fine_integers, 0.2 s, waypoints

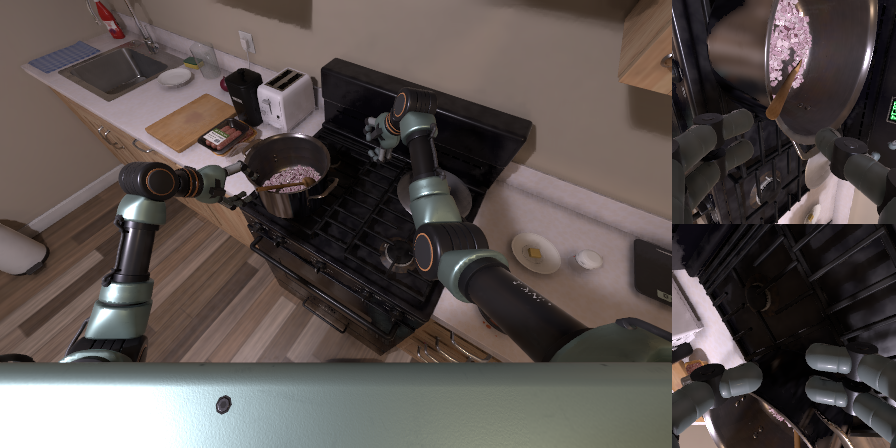R 740 -103 1168, 46 27 -84, -76 -36 -54, 26, tips 0 -22 130, 12 21 131, -12 21 131. L 569 232 1180, 55 -45 -70, 54 -44 72, 42, tips 0 30 146, 12 -29 146, -12 -29 147. Base. Head 0 57. Camera 124 1 1692, 54 0 -84, 0 -100 0
74025,-10308,116753,-22235,13803,-3529,2594,0,-2207,12990,1151,2113,13064,-1152,2080,13091,56915,23162,118041,21517,10266,4279,4197,0,3022,14562,1151,-2878,14633,-1152,-2891,14658,0,0,0,2,9984

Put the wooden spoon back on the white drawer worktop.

74068,-10349,116729,-22234,13797,-3526,2616,0,-2262,12992,1151,2123,13055,-1152,2090,13083,58573,22022,116807,21566,10367,4302,4192,0,3025,14567,1152,-2930,14613,-1151,-2898,14653,5,-2,0,9,9984
